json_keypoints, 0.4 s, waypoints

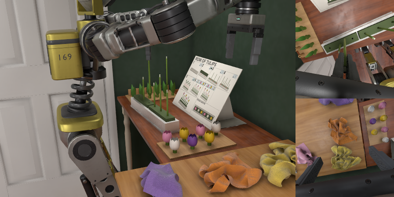R 418 -400 392, -8 0 -100, 0 100 0, 110. L 338 263 296, 0 1 -100, -51 -86 -1, 7. Base. Camera -81 -1122 546, 27 91 -31, 96 -29 -4
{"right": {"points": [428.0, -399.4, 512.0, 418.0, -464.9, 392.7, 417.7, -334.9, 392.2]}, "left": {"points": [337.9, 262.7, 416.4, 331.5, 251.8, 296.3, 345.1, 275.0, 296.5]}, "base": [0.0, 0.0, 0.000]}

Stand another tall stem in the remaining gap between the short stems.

{"right": {"points": [428.0, -399.3, 512.1, 418.1, -464.8, 392.8, 417.8, -334.8, 392.3]}, "left": {"points": [320.0, 227.6, 391.5, 316.3, 218.7, 271.4, 324.4, 237.0, 271.5]}, "base": [-0.2, 0.0, 0.000]}
